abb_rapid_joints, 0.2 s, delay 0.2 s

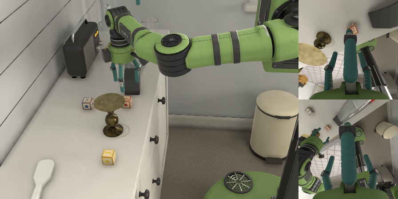R joints 118 30 -98 79 -68 100 -131, 514 -152 342, 0 0 -100, 0 -100 0, 102. L joints 80 11 -80 66 78 -94 54, 552 33 117, -1 1 -100, 0 -100 -1, 73. Torso joints 727. Camera 309 988 738, 14 -80 -58, -99 -14 -5
T_ROB_R: MoveAbsJ [117.9,30.0,-98.3,78.8,-67.5,100.4,-130.9], vmax, fine, tool0;
T_ROB_R: g_MoveTo 102.0;
T_ROB_L: MoveAbsJ [80.1,10.5,-80.4,65.8,78.0,-93.7,54.2], vmax, fine, tool0;
T_ROB_L: g_MoveTo 73.0;
Set_torso [727.0];

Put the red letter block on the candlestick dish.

T_ROB_L: MoveAbsJ [75.0,6.8,-81.9,58.5,74.1,-87.4,51.0], vmax, fine, tool0;
